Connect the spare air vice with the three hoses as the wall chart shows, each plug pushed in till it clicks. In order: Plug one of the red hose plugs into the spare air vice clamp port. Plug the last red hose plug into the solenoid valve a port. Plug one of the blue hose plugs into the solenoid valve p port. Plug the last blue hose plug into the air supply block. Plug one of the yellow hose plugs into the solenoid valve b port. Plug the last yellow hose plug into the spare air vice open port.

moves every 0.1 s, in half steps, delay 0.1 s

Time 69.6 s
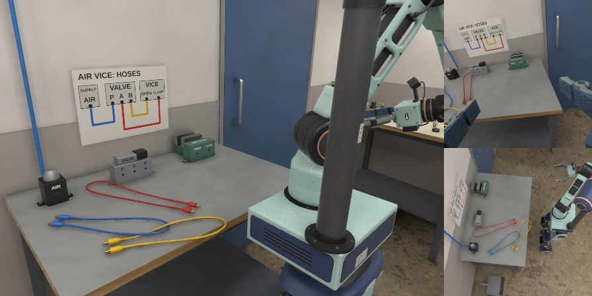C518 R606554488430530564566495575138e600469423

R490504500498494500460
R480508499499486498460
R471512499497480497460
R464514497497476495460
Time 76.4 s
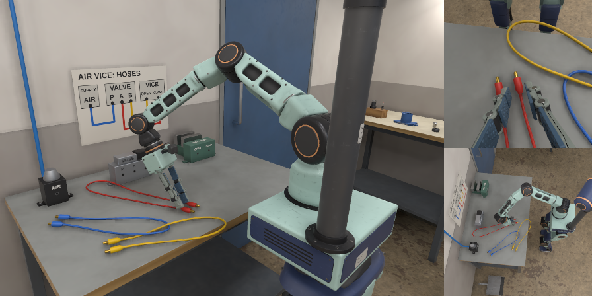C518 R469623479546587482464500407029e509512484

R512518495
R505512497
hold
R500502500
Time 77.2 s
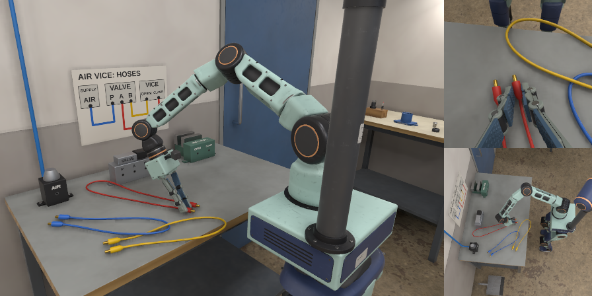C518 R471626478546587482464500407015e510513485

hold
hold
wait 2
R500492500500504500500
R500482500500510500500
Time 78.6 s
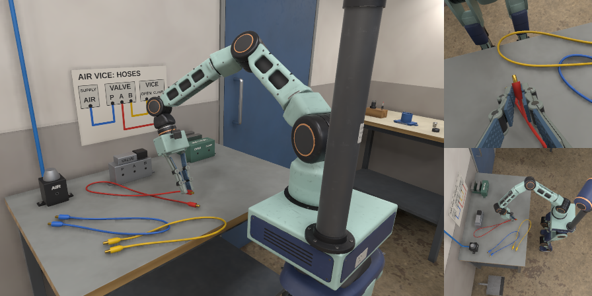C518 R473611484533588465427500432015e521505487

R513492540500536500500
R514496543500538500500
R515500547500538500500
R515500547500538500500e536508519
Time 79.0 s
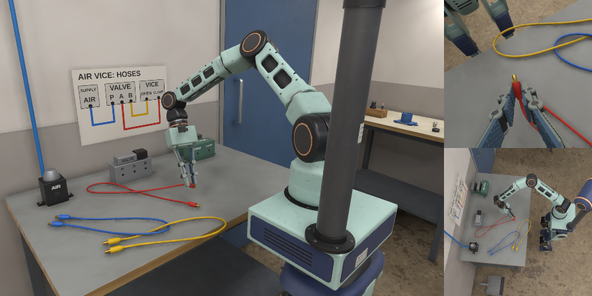C518 R476610492522588457411500455015e528504490

R514502545500536500500
R515500547500538500500
R515500547500538500500
R515500547502538500500
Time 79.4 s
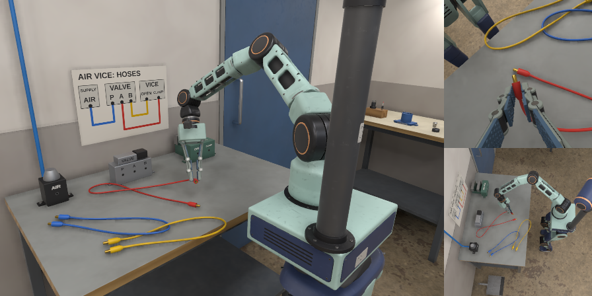C518 R479610502509587452402500482015e535505493

R515502547502538500500
R515500547500538500500
R515500547500538502500
R515500549500538502500
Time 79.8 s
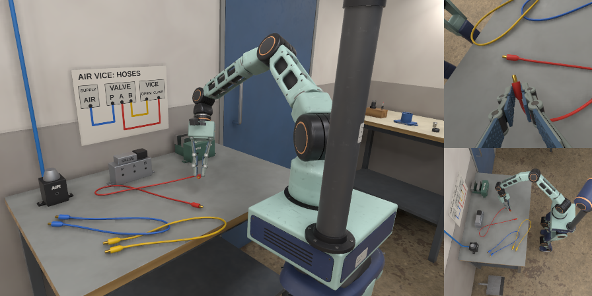C518 R482610513496588452400500510015e541506495

R515500547500538500500
R513502546500538500500
R515500547502538500500
R515500547502536500500e530502503
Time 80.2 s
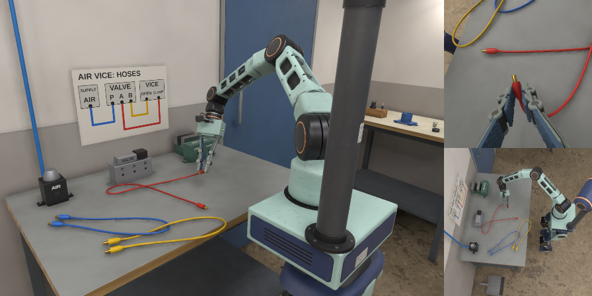C518 R485610523481587455407500538015e547506496

R515500547500536500500
R515502547500538500500
R515500547500538500500
R515500547502538500500
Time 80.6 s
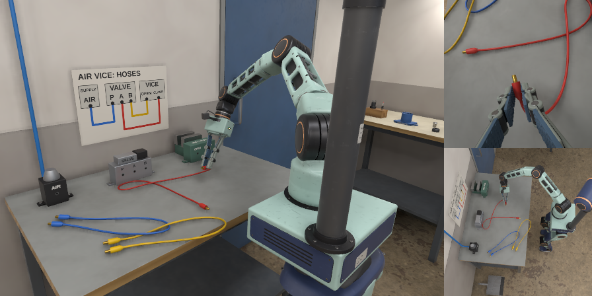C518 R488610533470587462422500562015e553507497

R515500547502538500500
R515500547500538500500
R515500549500538500500
R515500549500538500500
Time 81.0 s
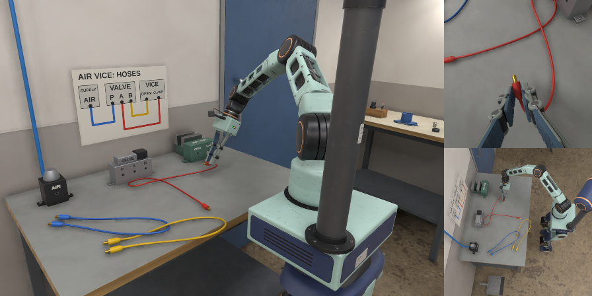C518 R491610543460587472442500582015e557506497

R515500547502538500500
R515500547502538500500
R515500547500538500500
R515500549500538500500e512498501
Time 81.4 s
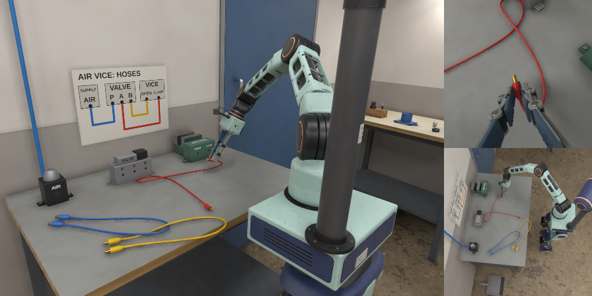C518 R495611554454588484468500595015e559505496

R515500549500538500500
R517502547502538500500
R517502547502538499500
R515500547500538498500
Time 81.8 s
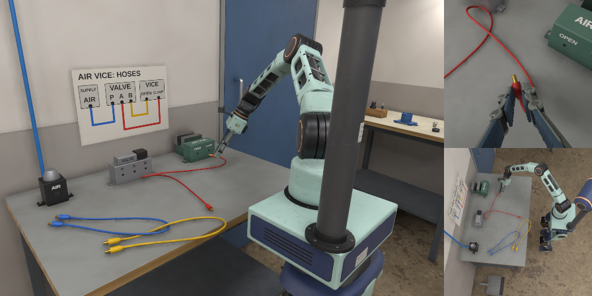C518 R498611564452587498496500600015e561505496

R513498546500538500500
R515500547500538500500
R515502547502538500500
R513504546502536500500
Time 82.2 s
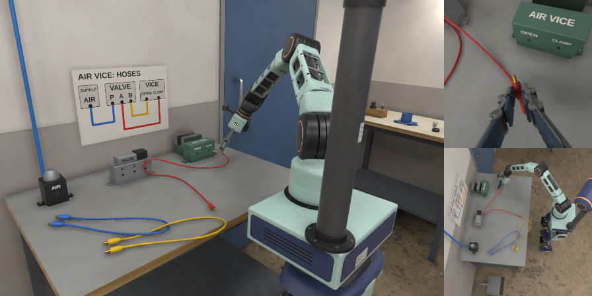C518 R501611574453588511524500597015e560504496

R509506546500536500500
R504508542500536500500
R500506525500522498500
R500502508500508498500
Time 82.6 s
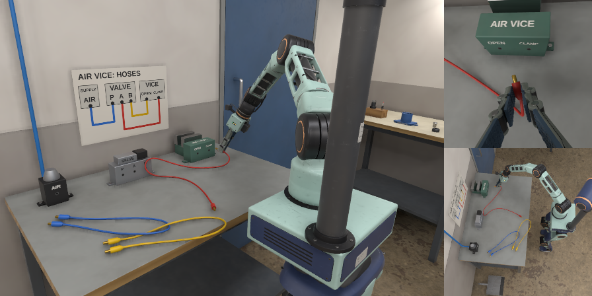C518 R503612584457587523548501587015e555505496

hold
hold
hold
hold
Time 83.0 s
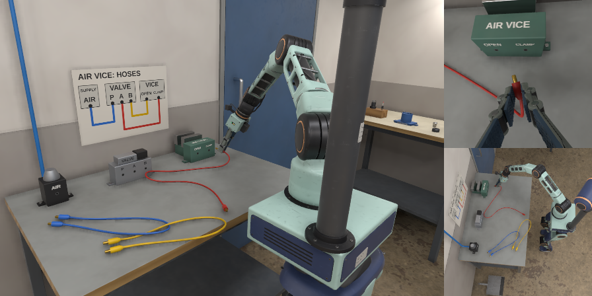C518 R503612584458588524550500587015e554505496

R500502502500502500500
R496510517500516500500
R488518532500530500500
R481524535500534500500
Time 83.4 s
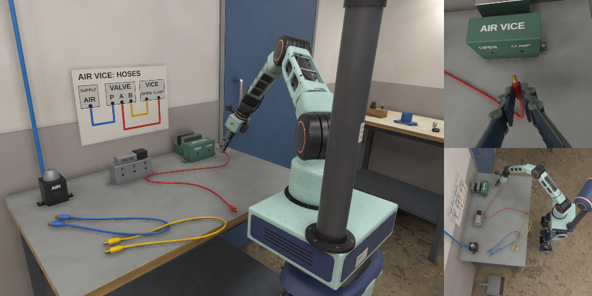C518 R503614587460588527556501583015e553506496

R480522532502530499500
R484518523502522499500
R489512512500514500500
R495506505
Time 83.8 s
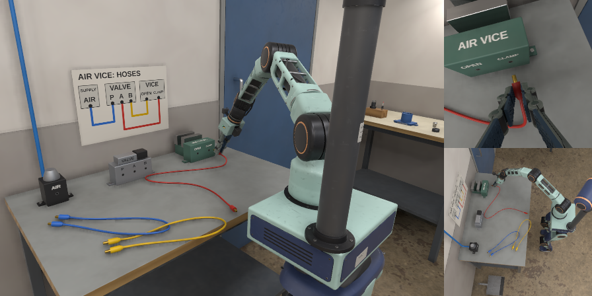C518 R499618593467588534571500570015e543510497

hold
hold
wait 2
R498500501499502498500
R495502505495502495500
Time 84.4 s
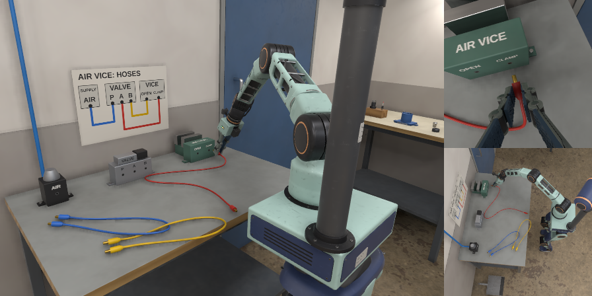C518 R499618593467588534573500569015e542510497

R487502511488502489500
R482500514483502484500
R482500514482502481500
R485500513485502484500
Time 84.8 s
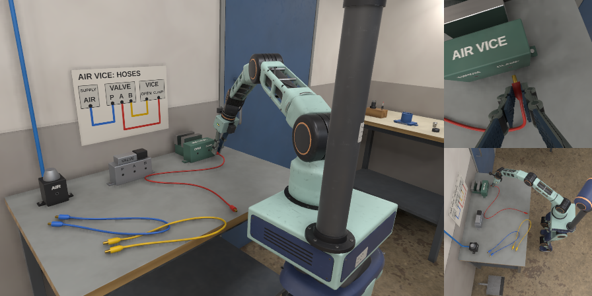C518 R496618595476594526574500568015e534517499

R486500513492502492500
R486498513497502497500
R489500512
R488500514500500500500
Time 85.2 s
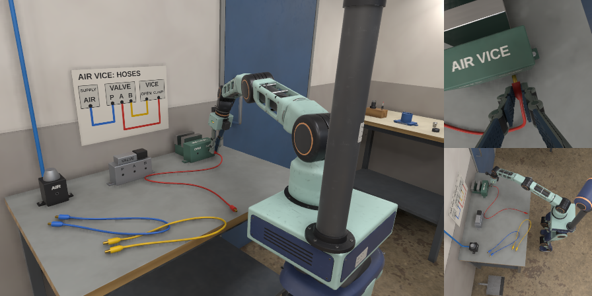C518 R493618598482596520574500567015e529532501

R488500516
R491500512
Re504570501
R497502505
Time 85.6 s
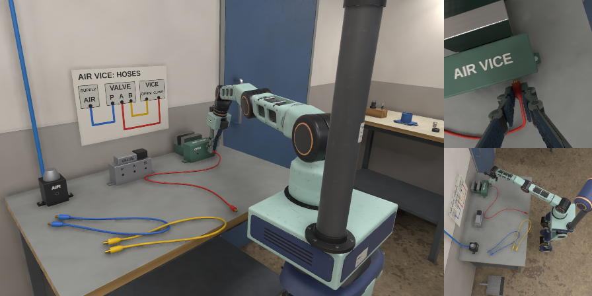C518 R491618600482597519574500567015e529545502

R497502503502500500500
hold
hold
R495502511505500505500
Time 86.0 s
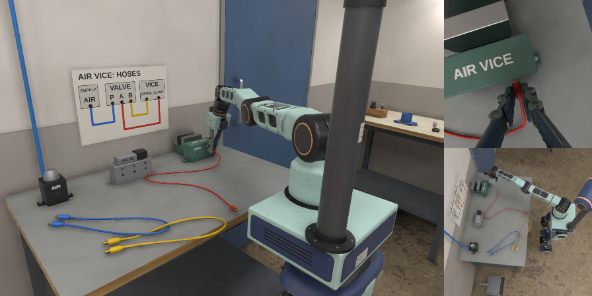C518 R491618600483597520574500567015e530552503

R496502509508500508500e495382497
R499502504512500509500e493310488
R500498498518502513500
R500500498521502515500
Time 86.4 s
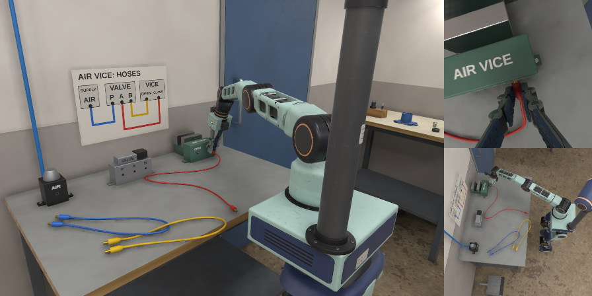C518 R491619600478595523574501567015e530541502

R500498498518500513500
R498498501510500509500
R492498506
R488498514
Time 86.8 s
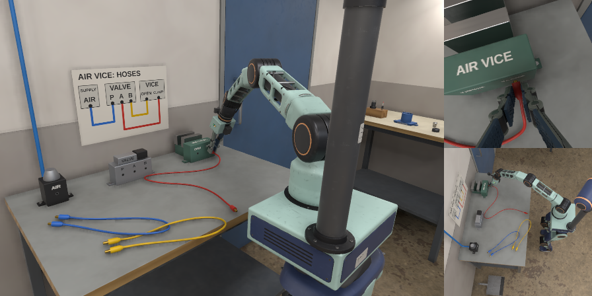C518 R491619599471590533574500567015e533521500

R483498519
R481500520
hold
R488500514
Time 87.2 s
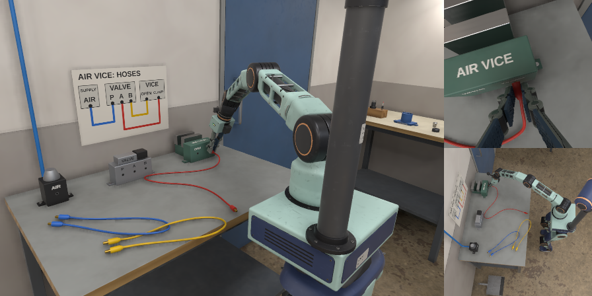C518 R491619600472591531574500567015e532524500

R497500503
R500500500
R500500498
hold
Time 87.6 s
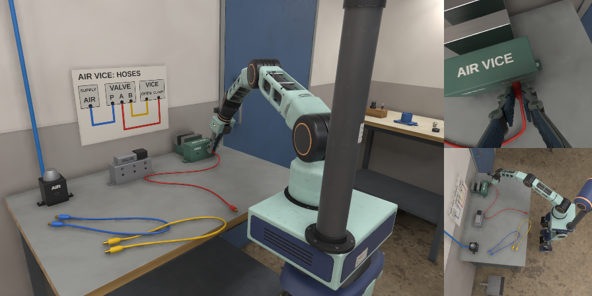C518 R491619600470590533574500567015e533521500

hold
R500500500
hold
R500500500500500500514
R500500500500500500513
hold
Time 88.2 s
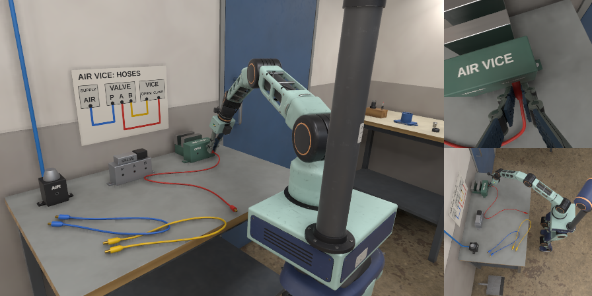C518 R491619600470590533574500567018e533521499

hold
R502494499
R505484495502496500500
R509468488502490500500
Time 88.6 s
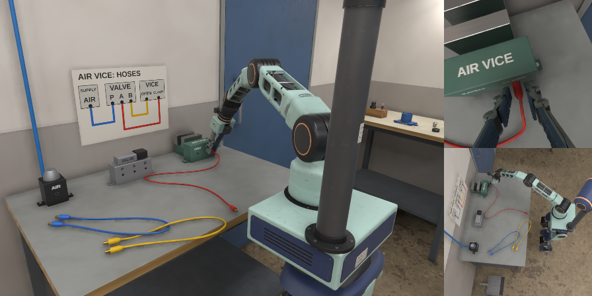C518 R491618600470590533574500567028e533521499

R514450477500482500500
R515448465500472500500
R515462456500466500500
R511478453498464500500
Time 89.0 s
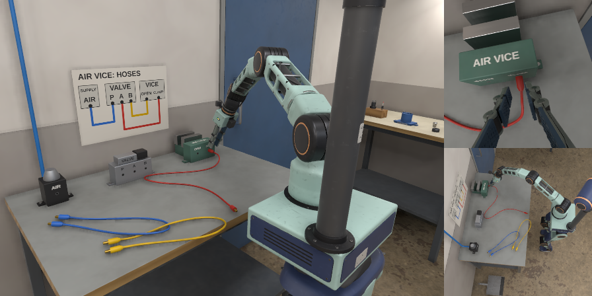C518 R493609595466589530565499576028e539511497

R508490450498462500500
R506498450500462500500
R504500451500462500500
R504500451498462500500
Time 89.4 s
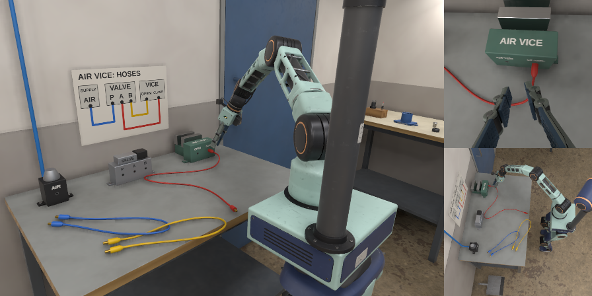C518 R495606584459589520541499591028e547505495

R506500450498462500500
R506500450500462502500e533496500
R506500450500462502500e531498501
R506502452498464500500e521498499
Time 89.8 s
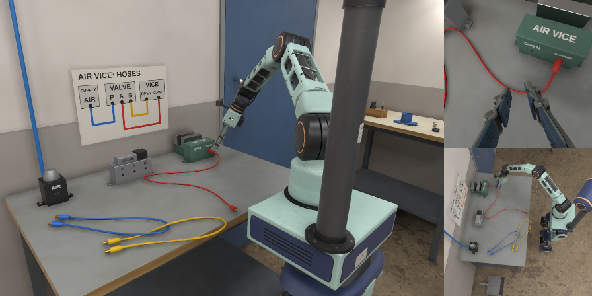C518 R496606573455589508514498599028e553503495

R504502451498464500500
R504502450498462500500
R506500450500462500500
R506500450500462500500
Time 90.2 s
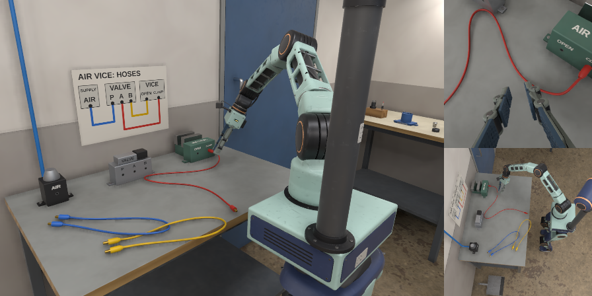C518 R497606563455589495486499599028e557502495

R506500450498462500500
R506502452498462500500
R504500451500462500500
R506500450500464500500
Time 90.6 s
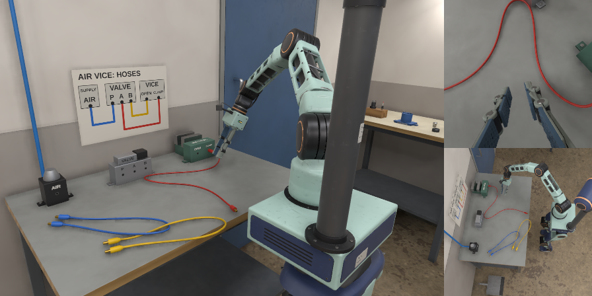C518 R499606552458589482458499591028e558501494

R506500450498464500500
R506502450498462500500
R504502450498462500500
R506500450500462500500
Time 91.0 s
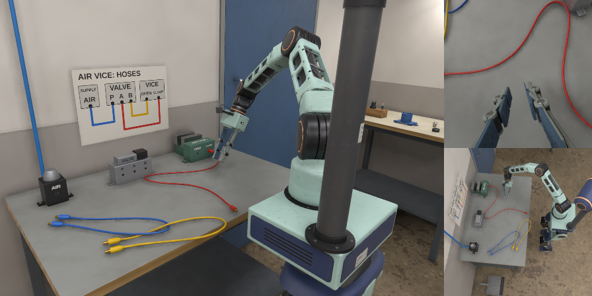C518 R500606541465589471435499576028e558500493

R506500452500462500500e500496498
R506500450498462500500
R506502452498462500500
R506500450500462500500
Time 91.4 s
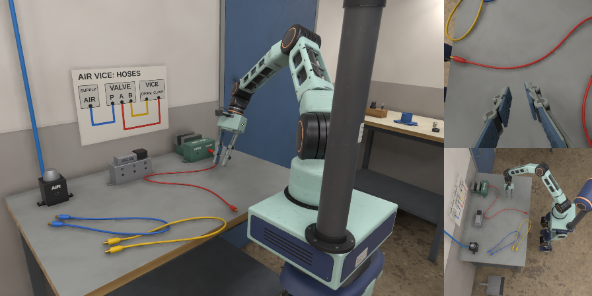C518 R501607530474589462416499554028e558499493

R506500450500462498500
R506500450499464498500
R504504451498464500500
R506506452500462500500
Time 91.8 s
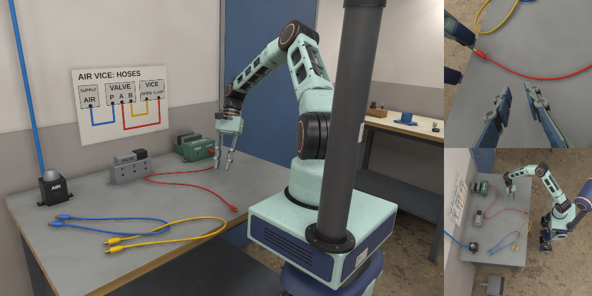C518 R503607519486589457404499529028e556496491

R508508452500462500500
R506510452498462500500
R506512452499462498500e488498497
R506516450500462498500
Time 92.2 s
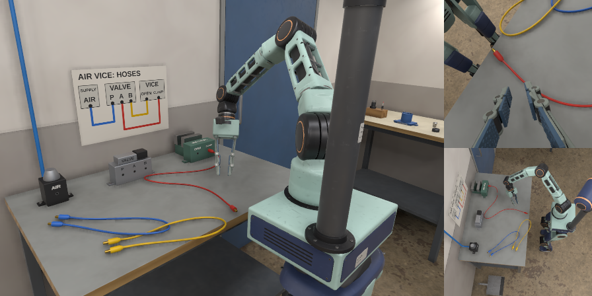C518 R504608509499589454400499501028e553494489

R506520452500464500500
R505524454500464500500
R504526458500466500500
R504522466500474500500
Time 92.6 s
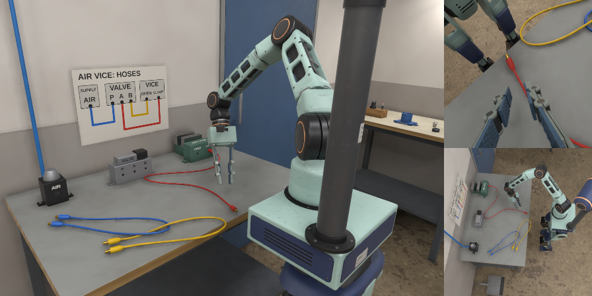C518 R505613499512589456404499473028e550494488

R504516476498482500500
R501510488498490500500
R499504496500496500500
hold
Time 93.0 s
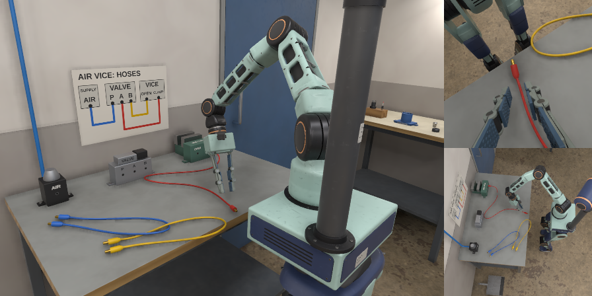C518 R506616493518589457409499459028e547494489

hold
R504504493
R509510482
R516516469499502498500
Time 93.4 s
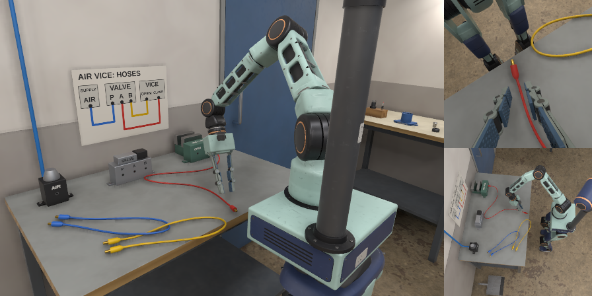C518 R506617492519589458409499459028e547494488

R517522463
R515526465
R513528472
R509524482e502512509
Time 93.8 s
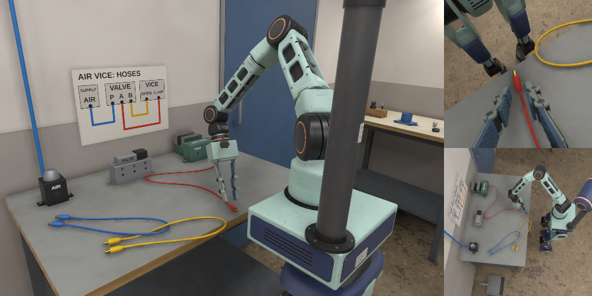C518 R510621485519588457409500459028e547493488

R505520489
R503512495
R500506498
hold
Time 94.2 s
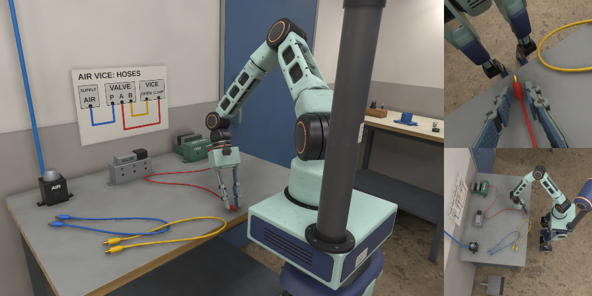C518 R511626482519588457409500459028e547495489

hold
R500500500500500498472
hold
hold
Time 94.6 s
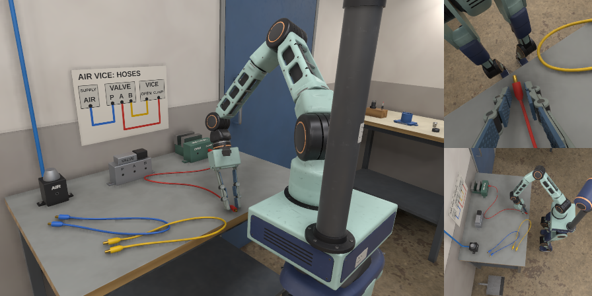C518 R511626482520588457409501459027e547496489

hold
hold
hold
hold
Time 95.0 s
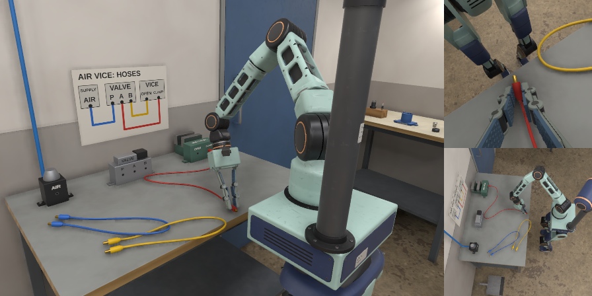C518 R511626482520588457409501459015e546496489

hold
R500492500500504500500
R500482500500510500500
R498466501501520502500
R496456501501528502500
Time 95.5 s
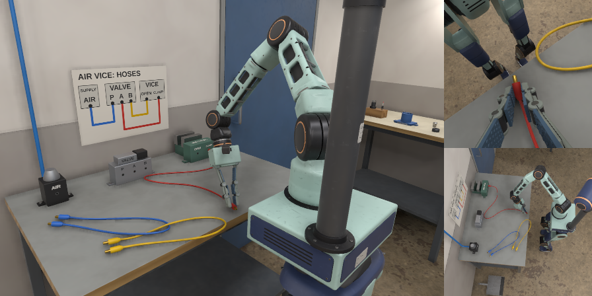C518 R511623482518588456407501464015e547494489

R491452504500534500500
R484458506500538500500
R477466509500538500500
R473472510502538500500
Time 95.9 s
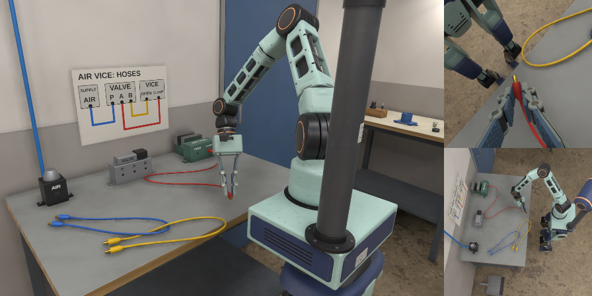C518 R508614483505589455401501490015e552487483

R468480513502538500500e513490491
R465486516502538500500
R461492517500540500500
R456496518502540500500
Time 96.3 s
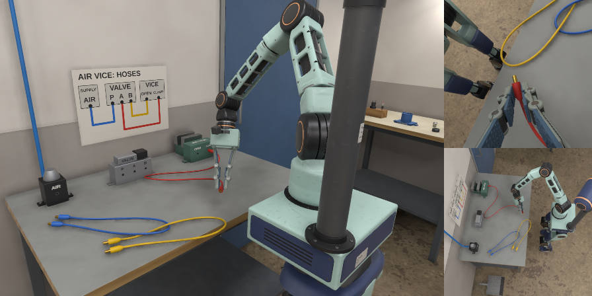C518 R501610486493590456402501519015e555484480

R457500516502538500500
R456500518502538500500
R454500520502538500500
R454502518502538500500
